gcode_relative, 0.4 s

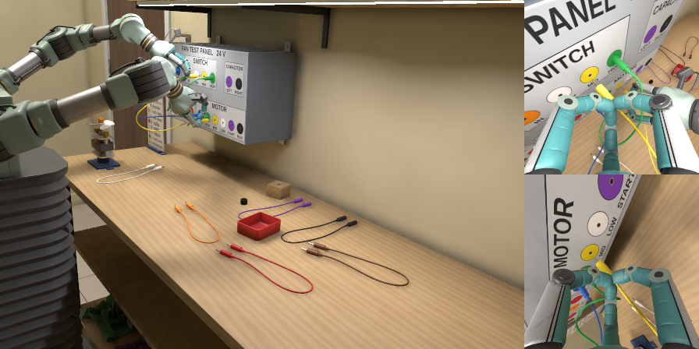R 667 -76 220, 68 16 -71, -73 14 -67, 1, tips 0 -7 129, 9 4 132, -9 4 132. L 666 2 361, 61 -49 -62, -32 -87 37, 0, tips 0 10 133, 4 -2 130, -8 -6 133. Base. Camera -95 -1374 533, 59 74 -31, 79 -61 5

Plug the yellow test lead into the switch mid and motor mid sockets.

T1 G91 G1 X10.2 Y1.0 Z-2.2 A0.0 B0.0 C0.0 S0.0
T2 G91 G1 X8.0 Y-1.0 Z-2.7 A0.0 B0.0 C0.0 S0.0
